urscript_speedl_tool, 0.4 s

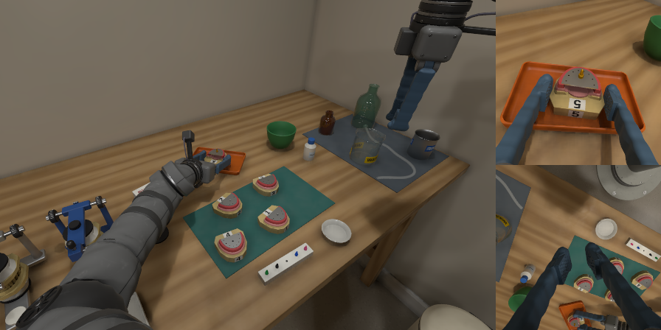R 286 231 437, 1 100 0, -32 1 -95, 20. L -101 480 642, 26 39 89, 96 0 -28, 67. Camera 508, 0 62 79, 100 0 0

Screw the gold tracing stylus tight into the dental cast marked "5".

speedl(in_tool([0.000, 0.000, 0.000, 0.00, 0.00, 0.00]), a=5) # right
rq_move(214) # right
speedl(in_tool([-0.009, 0.000, 0.004, 0.00, 0.00, 0.00]), a=5) # left
rq_move(138) # left
